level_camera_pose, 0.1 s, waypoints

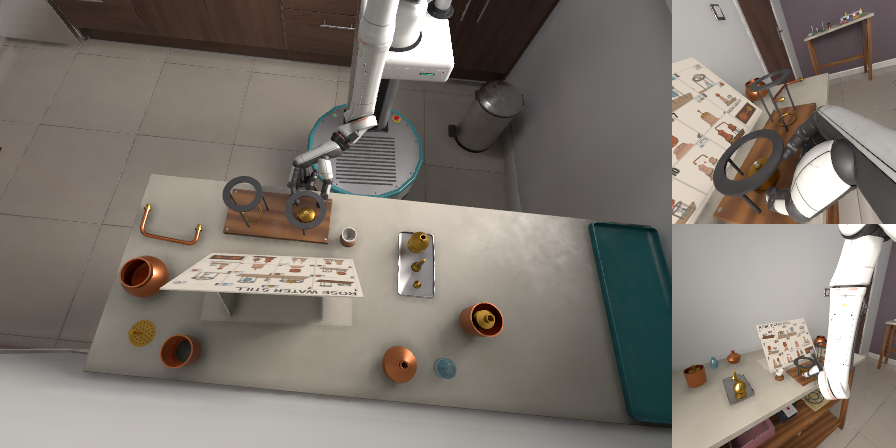R -44 900 424, -7 57 -82, -99 2 10, 30, tips 21 31 177, 22 102 178, 9 62 103, -14 59 90, -30 55 83. Base. Camera 940, 4 93 36, 100 -5 0
R489725356493557418401502510030t500500500i500500500m500500500r500500500l500500500 B500500500

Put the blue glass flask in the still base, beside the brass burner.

R498723366493557418401502510023t500505500i500496500m500500502r500498504l500500502
